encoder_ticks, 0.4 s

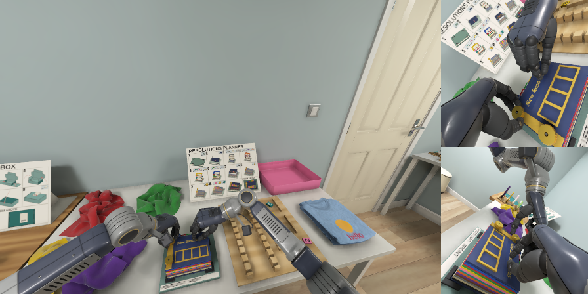R joints 33 47 -57 78 96 -75 -65, 493 -13 83, 1 44 -90, 0 90 44, 0, tips 15 39 123, 16 59 125, 6 44 74, -10 40 66, -22 39 59. L joints 44 73 -86 103 58 -64 27, 503 87 86, 0 1 -100, -84 55 0, 17, tips 15 -31 124, 24 -63 125, 7 -62 125, -10 -40 61, -21 -40 55. Torso joints 480. Base. Head -12 24. Camera 121 -19 616, 89 -19 -41, -21 -98 0
2418,2588,1402,2933,3137,1195,1310,0,15,39,123,16,59,125,6,44,74,-10,40,66,-22,39,59,2544,2878,1064,3219,2703,1321,2360,17,15,-31,124,24,-63,125,7,-62,125,-10,-40,61,-21,-40,55,480,0,0,2048,1911,2322

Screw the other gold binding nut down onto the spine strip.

2414,2579,1395,2921,3128,1199,1298,27,13,8,126,16,59,125,6,43,74,-10,40,65,-22,39,59,2547,2892,1088,3100,3010,1361,1854,2,17,-56,115,22,-52,122,6,-50,120,-10,-41,57,-21,-41,52,479,0,0,2048,1911,2321
